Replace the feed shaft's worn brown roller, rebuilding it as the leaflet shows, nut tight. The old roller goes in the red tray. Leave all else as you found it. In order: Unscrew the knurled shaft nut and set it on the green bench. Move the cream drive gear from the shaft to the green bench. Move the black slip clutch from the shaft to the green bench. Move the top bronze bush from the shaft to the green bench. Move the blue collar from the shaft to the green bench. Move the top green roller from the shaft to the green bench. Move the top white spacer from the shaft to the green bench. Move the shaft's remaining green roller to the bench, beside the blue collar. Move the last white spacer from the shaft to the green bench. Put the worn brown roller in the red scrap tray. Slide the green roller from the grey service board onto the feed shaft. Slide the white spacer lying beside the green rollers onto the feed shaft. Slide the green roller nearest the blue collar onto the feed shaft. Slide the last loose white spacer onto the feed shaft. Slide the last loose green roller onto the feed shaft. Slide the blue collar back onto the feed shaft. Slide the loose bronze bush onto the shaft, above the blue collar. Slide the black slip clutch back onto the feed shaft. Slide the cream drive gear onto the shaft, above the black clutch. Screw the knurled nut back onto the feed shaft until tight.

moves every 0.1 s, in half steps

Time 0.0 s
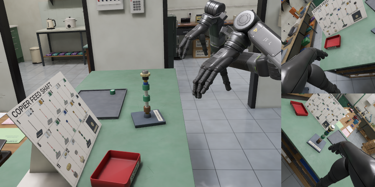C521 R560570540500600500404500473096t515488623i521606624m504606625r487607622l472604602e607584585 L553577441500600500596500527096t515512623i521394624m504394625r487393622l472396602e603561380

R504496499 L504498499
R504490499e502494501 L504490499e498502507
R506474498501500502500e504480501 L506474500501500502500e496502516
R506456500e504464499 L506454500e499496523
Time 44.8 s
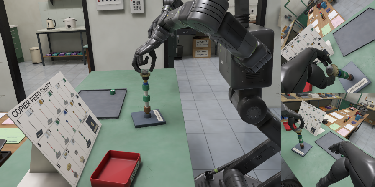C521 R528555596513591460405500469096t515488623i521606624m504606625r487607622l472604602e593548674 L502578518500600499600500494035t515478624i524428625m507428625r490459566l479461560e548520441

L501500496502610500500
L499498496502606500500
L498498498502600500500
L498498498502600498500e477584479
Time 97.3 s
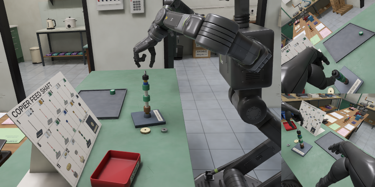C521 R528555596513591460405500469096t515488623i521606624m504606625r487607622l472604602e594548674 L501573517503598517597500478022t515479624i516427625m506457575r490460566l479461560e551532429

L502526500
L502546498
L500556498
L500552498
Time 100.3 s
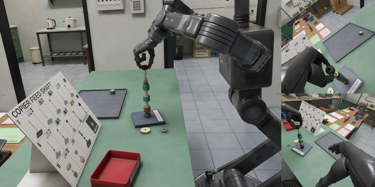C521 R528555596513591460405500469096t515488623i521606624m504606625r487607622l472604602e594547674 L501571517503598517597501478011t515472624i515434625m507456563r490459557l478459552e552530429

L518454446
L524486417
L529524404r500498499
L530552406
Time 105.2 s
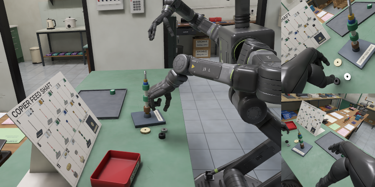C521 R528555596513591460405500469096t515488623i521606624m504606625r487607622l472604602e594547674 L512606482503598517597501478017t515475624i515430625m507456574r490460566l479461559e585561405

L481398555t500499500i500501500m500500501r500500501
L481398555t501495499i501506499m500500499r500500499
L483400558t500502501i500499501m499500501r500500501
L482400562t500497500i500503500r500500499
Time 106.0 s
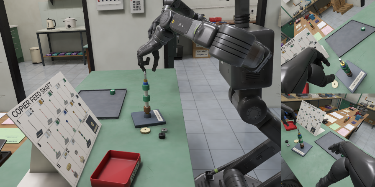C521 R528555596513591460405500469096t515488623i521606624m504606625r487607622l472604602e594547674 L504573508504599517597500477014t515473625i515432626m507456574r490460566l479461559e559538420

L477490577
L484498552
L493500525
hold
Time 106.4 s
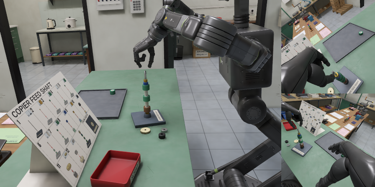C521 R528555596513591460405500469096t515488623i521606624m504606625r487607622l472604602e593548674 L501573518504599517597500478014t515474625i515432626m507456574r490460566l479461559e550533429

hold
hold
hold
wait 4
L503514496
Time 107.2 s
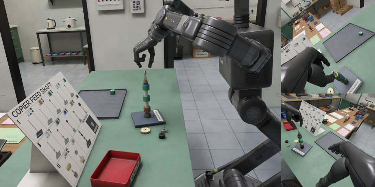C521 R528555596513591460405500469096t515488623i521606624m504606625r487607622l472604602e594548674 L501573518503598517597500477014t515474625i515432626m507456574r490460566l479461559e550533429

L503532496
L501558496
L500570498
L500564498
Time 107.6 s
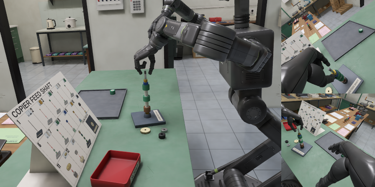C521 R528555596513591460405500469096t515488623i521606624m504606625r487607622l472604602e594548674 L501582518504599517597500477014t515474625i515432626m507456574r490460566l479461559e549537428

L500546498
L502522498e498506500
L502508498e502494500
Le502494500
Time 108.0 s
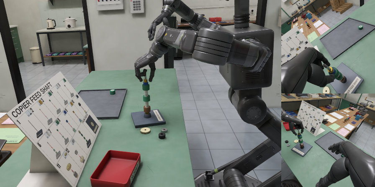C521 R528555596513591460405500469096t515488623i521606624m504606625r487607622l472604602e594547674 L501589517503598517597500477014t515474625i515432626m507456574r490460566l479461559e549539428

Lt500496500i500505500
Lt500493500i500507500
Li501507500
Lt500494500i501507500
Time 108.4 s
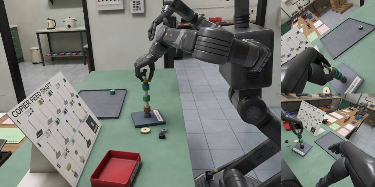C521 R528555596513591460405500469096t515488623i521606624m504606625r487607622l472604602e594547674 L501589517503599517597500477006t515468625i515438626m507456574r490460566l479461559e549539428

Lt500497499i501505499r500500499
Lt500492497i501509497m500500498r500500498l500500499
Lt501487495i502514494m500500497r500500497l500500497
Lt501486496i502514495m500500497r500500497
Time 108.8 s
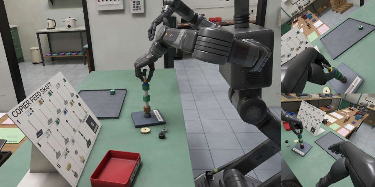C521 R528555596513591460405500469096t515488623i521606624m504606625r487607622l472604602e594547674 L501589517503598517597500478003t515466624i516440626m507456573r490460565l479461558e549539428

Lm500500497r500500497l501500497
Lm500500497r500500497
Lt502487495m500500497r500500497l501499498
Li503514495m500500497r500500497l500500498
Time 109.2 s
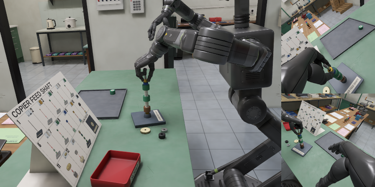C521 R528555596513591460405500469096t515488623i521606624m504606625r487607622l472604602e594547674 L501589517503599517597500477003t515466624i516440626m507456569r490460561l479460555e549539428

L502494500
L502484500m500500497r500499497l500500498
L502466500
L502444498m500500497l500499498
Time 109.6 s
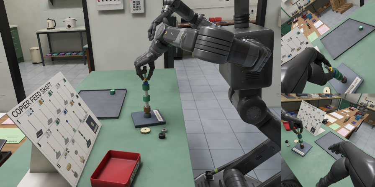C521 R528555596513591460405500469096t515488623i521606624m504606625r487607622l472604602e594547674 L501586518504598517597500478002t515466624i517440626m507456566r490459558l479460552e549538428

L502426498
L502416498t502487496m500499498r499499499l500499499
L495418493e511470504
L486430479e515478497
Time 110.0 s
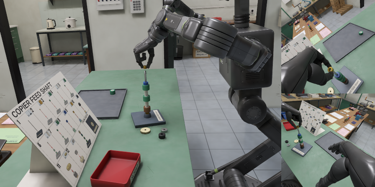C521 R528555596513591460405500469096t515488623i521606624m504606625r487607622l472604602e594547674 L501572517503598517597501477003t515466624i517440626m507455563r490459557l478459551e550533429

L469456458i501514495r500498499l500499500e517496487
L452488434e517520475
L440524419e519536467
L442554422
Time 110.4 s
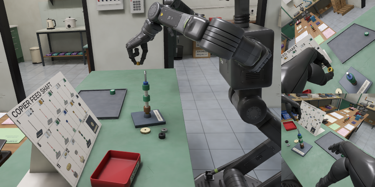C521 R528555596513591460405500469096t515488623i521606624m504606625r487607622l472604602e594547674 L493568507504598517597500477003t515466624i516441625m507455563r490457556l478458551e554535425

L450576431
L461590446500500500500
L466598455
L469600459
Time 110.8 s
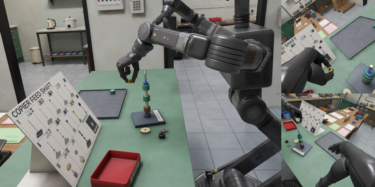C521 R528555596513591460405500469096t515488623i521606624m504606625r487607622l472604602e594547674 L484584495504598517597500477003t515466624i516441625m507455563r490457556l478458551e556545420

L469602459e504536489
L469604458
L471604460
L476606465t503487496
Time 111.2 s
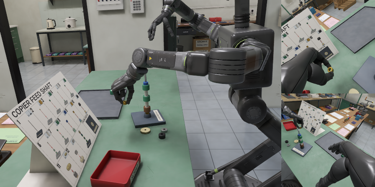C521 R528555596513591460405500469096t515488623i521606624m504606625r487607622l472604602e594547674 L478605487504598517597500477003t515466624i516441625m507455563r490457556l478458551e556552418

L483608474
L489610484e486532508
L495602493
L499586496
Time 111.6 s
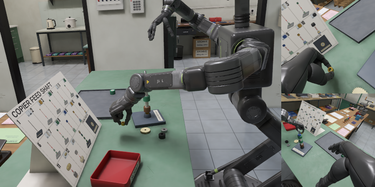C521 R528555596513591460405500469096t515488623i521606624m504606625r487607622l472604602e594547674 L475626484504598517597500477003t517466624i516441625m507455563r490457556l478458551e554559419

L502564498
L502538500
L502520500t500493498i501507498
Lt499500500i500501500
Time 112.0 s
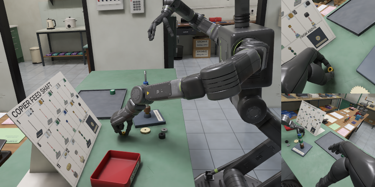C521 R528555596513591460405500469096t515488623i521606624m504606625r487607622l472604602e594547674 L475635484504598517597500477003t517466624i516441625m507455563r490457556l478458551e553562420

Lt500501500i500499500
Lt501501500i500498500
L500498500t501502500i500498500
Lt500502500i499497500
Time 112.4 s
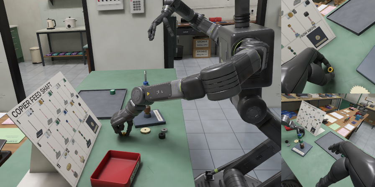C521 R528555596513591460405500469096t515488623i521606624m504606625r487607622l472604602e594547674 L475636483504598517597500477006t517468624i516439626m507455563r490457556l478458551e553563420

Lt499506500i499493500m500502503r500502503l501502502
Li499492500m500501503r500503504l500501503
Lt499504500i500493499m500501507r500502507l501502505
Li500498500m500499505l500501504
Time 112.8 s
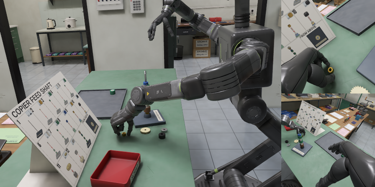C521 R528555596513591460405500469096t515488623i521606624m504606625r487607622l472604602e594547674 L475636484504598517597500477015t516474624i515431625m507456567r490460560l478460554e552563420

Li500501500m499500506r500501503
Lm500501504r500500502l500500502
L502496500t499501500m500501503r500500502
L502492500i500501500m500500502r500500502l500500502
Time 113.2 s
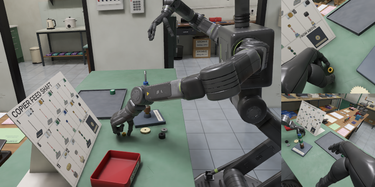C521 R528555596513591460405500469096t515488623i521606624m504606625r487607622l472604602e594547674 L475636484504598517597500477015t515474624i515431625m507457573r490460564l478460558e552563420

Lr500500502
Lt500499500l501500501
Lt500499500
Ll501501501
hold
L502496500
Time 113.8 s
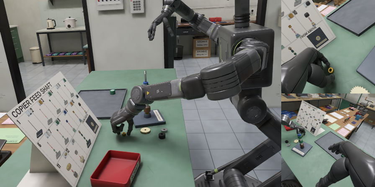C521 R528555596513591460405500469096t515488623i521606624m504606625r487607622l472604602e594547674 L475635484504598517597500477015t515474624i515432625m506457574r490460566l479461560e553562420

L502484500
L502466500t500503500i500498500
L506438503
L512418510e509468494
